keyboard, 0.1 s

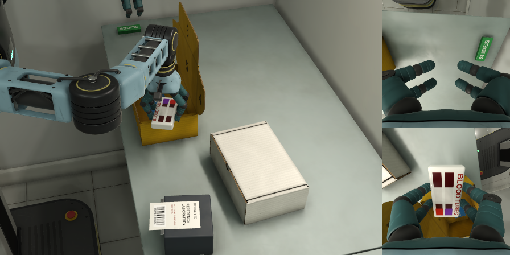R -76 869 1000, 0 100 0, -99 0 12, 51, tips 19 -33 131, 19 34 131, -19 34 131, -19 -33 131. L -203 865 1484, 1 100 -3, -27 3 96, 34, tips 19 25 109, 19 -25 109, -19 -25 109, -19 24 109. Base. Camera 1003, -1 68 73, 100 1 0

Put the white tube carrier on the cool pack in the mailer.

R> a5 f2 w22 q4 x15 L> x1
